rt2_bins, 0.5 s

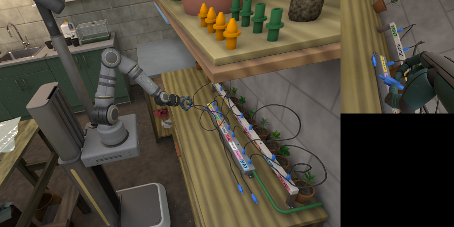R 500 115 101, 45 -9 -89, 74 60 31, 3, tips 15 28 91, 18 48 92, 6 38 52. Base. Camera 316 -849 814, 5 80 -60, 98 -16 -13

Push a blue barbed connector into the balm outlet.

0 173 86 127 72 97 165 255 128 132 126 128 124 126 128 127 129 128 128 128
